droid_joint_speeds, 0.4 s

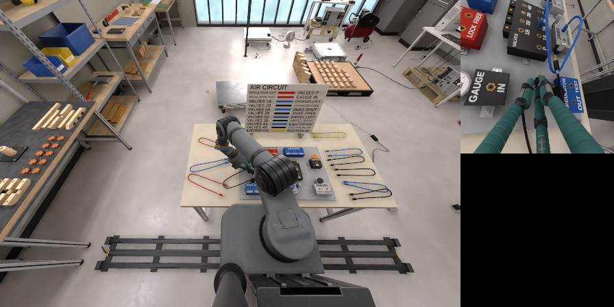R joints -10 -21 93 76 -52 65 -96, 458 12 55, -23 -69 -69, -54 -50 68, 15. Torso joints 983. Base. Head 0 57. Camera 10 168 971, 54 0 -84, 0 -100 0

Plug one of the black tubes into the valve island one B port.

[0.03, -0.04, -0.18, 0.21, 0.01, -0.03, 0.03, 1.00, 0.000, 0.000, 0.000, 0.000, 0.00, 0.00]
